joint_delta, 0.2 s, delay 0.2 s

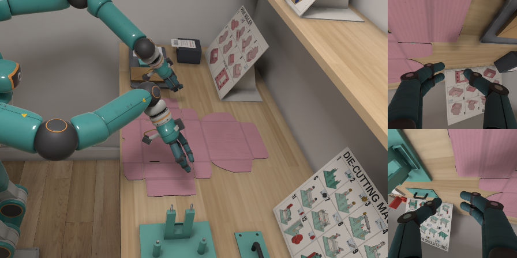R joints 85 43 -68 75 46 -84 -32, 675 -220 942, 51 -33 -79, 18 94 -28, 34, tips 0 -29 146, 12 22 147, -12 22 147. L joints 100 46 -100 73 59 -61 -19, 699 248 926, 58 31 -75, -19 95 24, 36, tips 0 30 145, 12 -22 146, -12 -22 146. Torso joints 472. Base. Camera 470 -1025 1723, 20 76 -62, 98 -15 13

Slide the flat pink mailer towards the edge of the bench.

R471468486439441581515492t500506500i500499500m500499500 L490491500482490514503490t500491499i500503499m500503499 B500500500
